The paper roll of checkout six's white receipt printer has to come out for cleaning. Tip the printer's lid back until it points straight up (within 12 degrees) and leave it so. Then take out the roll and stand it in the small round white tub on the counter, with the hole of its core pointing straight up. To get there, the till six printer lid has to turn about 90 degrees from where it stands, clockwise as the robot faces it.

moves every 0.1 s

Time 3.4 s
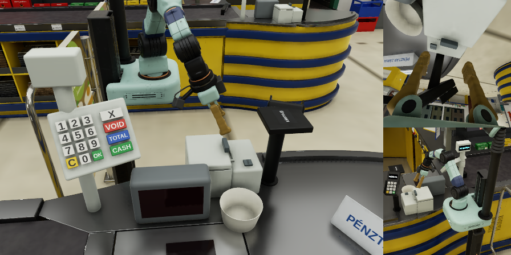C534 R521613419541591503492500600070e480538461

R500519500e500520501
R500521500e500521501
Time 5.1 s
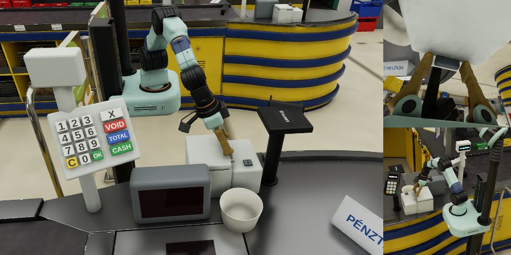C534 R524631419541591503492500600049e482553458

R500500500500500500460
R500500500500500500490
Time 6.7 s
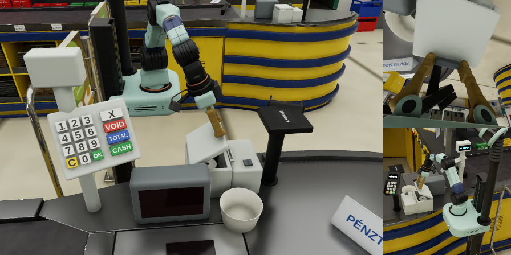C534 R518616419537593503492500600050e478548463

R468475497500500504500
R465481496499500504500
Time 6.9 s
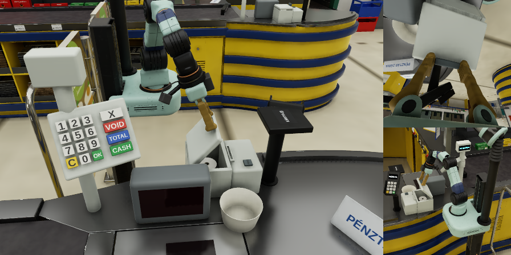C534 R510609418535594503492500600050e476546464

R462486496499500504500
R462492496499500504500
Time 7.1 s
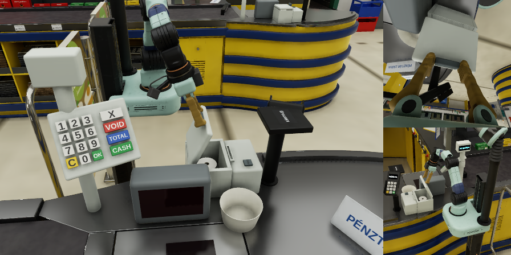C534 R504607418534594503492500600050e473545465

R464498496500500505500
R471502497500500505500
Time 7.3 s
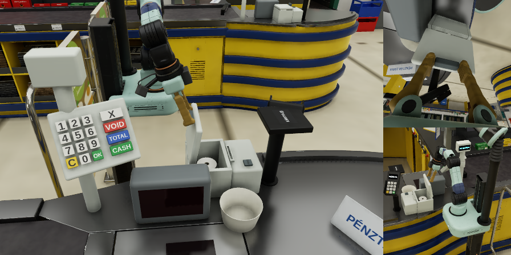C534 R495605417532595503492500600050e471545466

R479504498500500504524
R488504498
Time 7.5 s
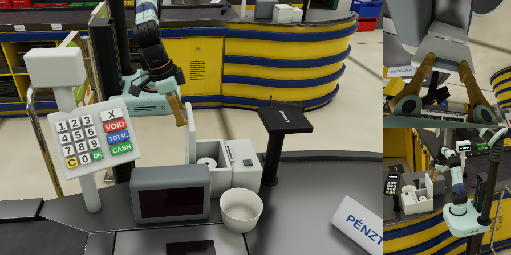C534 R492606417531595502492500600050e469545466

R495504499
hold
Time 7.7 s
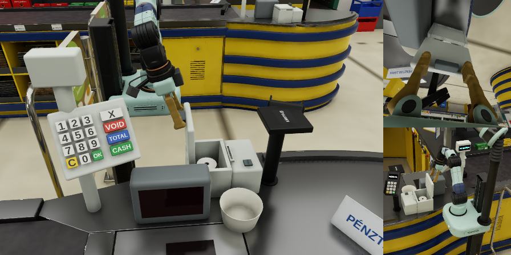C534 R491606416530595503492500600073e469545465

hold
hold
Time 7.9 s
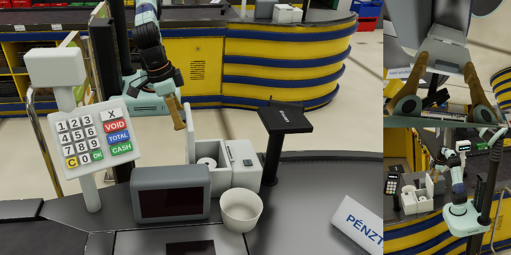C534 R491606416529596503492500600074e469545465

hold
hold
hold
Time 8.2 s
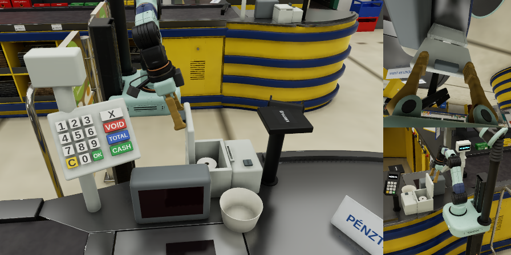C534 R491606417529596503492500600074e469545465

R502486500499500505500
R504473501499500511500
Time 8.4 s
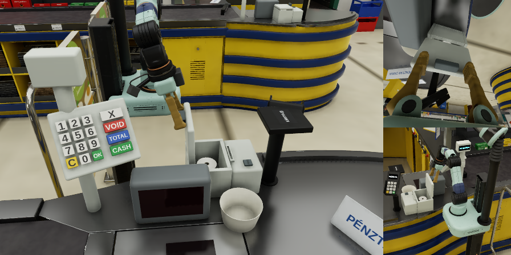C534 R491606417529596503492500600074e470545466

R510474501499499514500
R515483501499499515500
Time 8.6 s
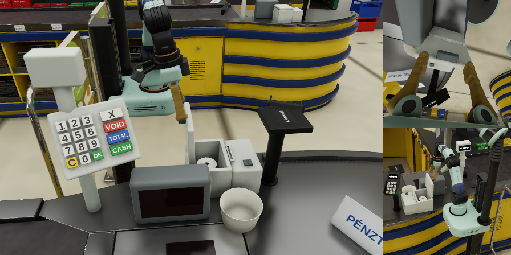C534 R492599417520598502492500600074e473545465

R521493501498499516500
R525502502498498517500
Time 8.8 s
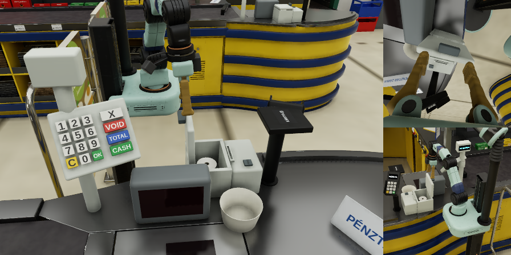C534 R496596417508600501491500600074e477547464

R527515503498498518500
R526527502498498519500
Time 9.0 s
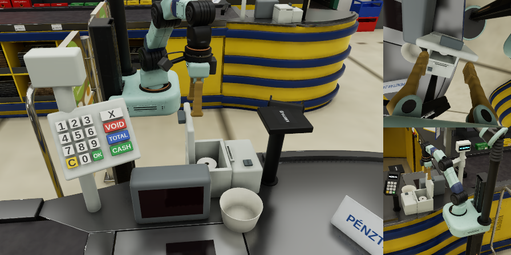C534 R502599418492600499489500599074e484550462

R521540501498498519500
R515550501498499518500
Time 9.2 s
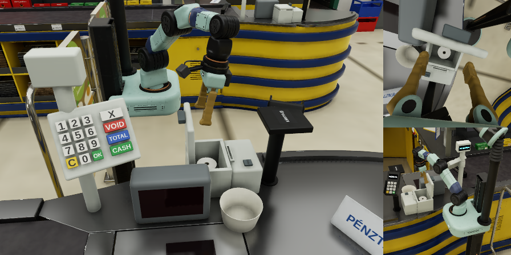C534 R507607418477597497488500599074e491556460

R508554501498500515500
R503553500498500513500
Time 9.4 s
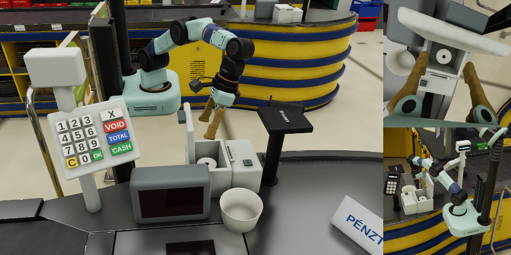C534 R509619418465594496488500599074e496561459

R499548500498500511500
R498540499498500508500
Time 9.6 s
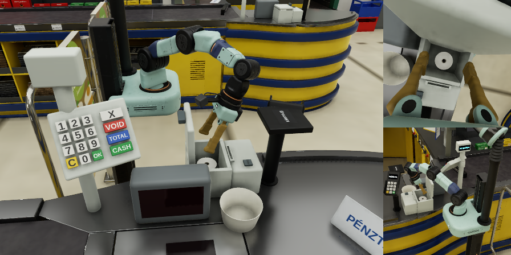C534 R509629418457590495488500599074e500567458

R499523500499500504500
hold
